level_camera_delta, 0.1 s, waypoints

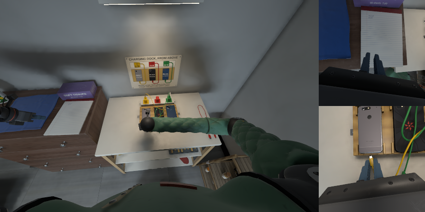R -91 768 442, -12 88 46, 96 0 26, 11. L -664 544 364, 8 88 47, 99 -1 -16, 13. Base. Head -6 50. Camera 1611, 0 77 64, 100 0 0

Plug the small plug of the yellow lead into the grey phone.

R498499504500498500491 L501500500501501500500 B500500500 E501496
